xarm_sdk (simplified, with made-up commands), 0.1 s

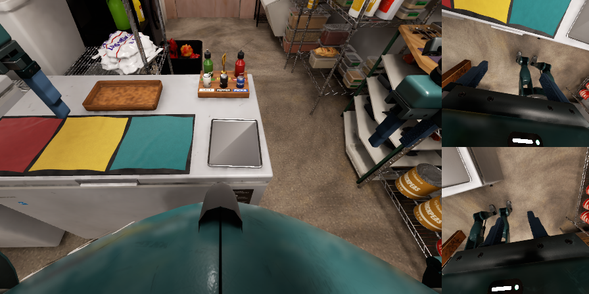R 333 -322 1111, 1 1 -100, 0 -100 -1, 50. L 333 311 1184, 0 -1 -100, 1 -100 1, 110. Base. Head 0 52. Camera 104 0 1383, 61 0 -79, 0 -100 0
right.set_servo_cartesian([333.0, -322.4, 1110.9, -179.6, -0.4, -0.1])
right.set_gripper_position(386)
left.set_servo_cartesian([333.4, 310.9, 1184.5, 179.6, -0.2, 0.5])
left.set_gripper_position(850)
base.move(0.0, 0.0, 0.0)
head.move(-0.1, 52.1)

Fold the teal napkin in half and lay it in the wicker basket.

right.set_servo_cartesian([333.0, -322.2, 1110.9, -179.6, -0.4, -0.1])
left.set_servo_cartesian([333.2, 311.1, 1184.4, 179.6, -0.2, 0.5])
base.move(1.9, 7.1, 0.0)
head.move(0.0, 52.1)
